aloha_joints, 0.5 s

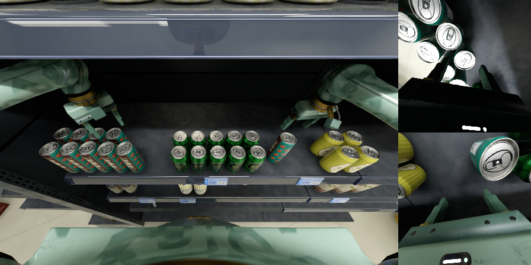R joints 60 66 -56 104 110 -110 63, 446 -378 142, 16 1 -99, -11 99 -1, 83. L joints 84 64 -80 111 128 -116 131, 402 318 176, 0 0 -100, 71 -71 0, 71. Torso joints 692. Base. Head 0 50. Camera 88 0 525, 64 0 -77, 0 -100 0
[1.465, 1.112, -1.403, 1.936, 2.229, -2.027, 2.282, 0.65, 1.043, 1.145, -0.981, 1.818, 1.923, -1.919, 1.098, 0.75, 0.692, 0.000, 0.000, 0.000, 0.001, 0.873]

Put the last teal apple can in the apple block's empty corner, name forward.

[1.465, 1.110, -1.403, 1.936, 2.229, -2.027, 2.283, 0.65, 1.114, 1.229, -1.043, 2.198, 1.976, -1.984, 1.652, 0.75, 0.692, 0.000, 0.000, 0.000, -0.002, 0.872]
